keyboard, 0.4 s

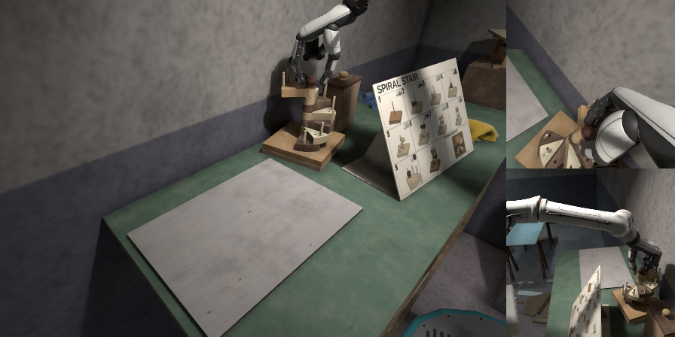R 170 262 841, 2 100 0, -89 2 46, 36, tips 21 38 177, 34 95 178, 9 96 177, -14 57 93, -30 56 84. Base. Camera 1349, 0 56 83, 100 1 0

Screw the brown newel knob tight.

> a1 w2 q28 x12 thumb 0 6 0 index 0 -5 0 middle 0 -7 1
